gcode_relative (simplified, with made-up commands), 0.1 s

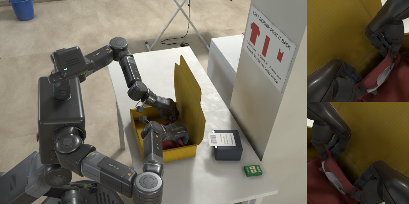R 519 -96 64, 30 12 -95, 88 36 32, 3, tips 14 34 126, 18 51 125, 4 52 125, -13 48 122, -27 49 110. L 518 19 65, 30 -11 -95, -88 34 -32, 3, tips 16 -37 125, 22 -56 126, 3 -55 126, -13 -49 122, -28 -49 109. Base. Camera 150 -1071 1187, 19 73 -66, 97 -25 0

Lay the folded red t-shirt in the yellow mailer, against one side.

T1 G91 G1 X3.0 Y-0.1 Z-3.4 A0.1 B-0.3 C-0.2 S0.0
T2 G91 G1 X2.5 Y-0.1 Z-3.2 A-0.4 B-0.4 C0.2 S0.0
